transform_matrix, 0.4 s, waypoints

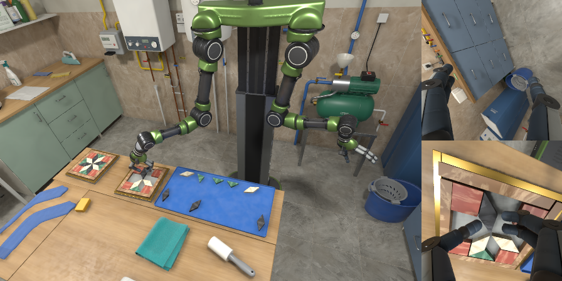R 466 -542 889, 1 0 -100, -40 92 -1, 30, tips 0 -24 129, 12 23 131, -12 23 131. L 156 584 952, 17 68 -71, -48 -58 -66, 126, tips 0 75 145, 12 -74 147, -12 -74 147. Base. Camera 1182 211 1874, -70 -30 -65, -32 94 -9
right matrix: -0.915 -0.403 0.009 0.466 -0.403 0.915 -0.002 -0.542 -0.007 -0.006 -1.000 0.889; gripper: 0.030; thumb: 0.000 -0.024 0.129; index: 0.012 0.023 0.131; middle: -0.012 0.023 0.131
left matrix: 0.861 -0.480 0.171 0.156 -0.455 -0.575 0.680 0.584 -0.228 -0.663 -0.713 0.952; gripper: 0.126; thumb: 0.000 0.075 0.145; index: 0.012 -0.074 0.147; middle: -0.012 -0.074 0.147
base: 0.000 0.000 0.000

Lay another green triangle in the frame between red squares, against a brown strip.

right matrix: -0.892 -0.453 0.006 0.435 -0.453 0.892 0.002 -0.381 -0.007 -0.001 -1.000 0.903; gripper: 0.031; index: 0.012 0.024 0.131
left matrix: 0.861 -0.480 0.171 0.156 -0.455 -0.576 0.679 0.584 -0.227 -0.662 -0.714 0.952
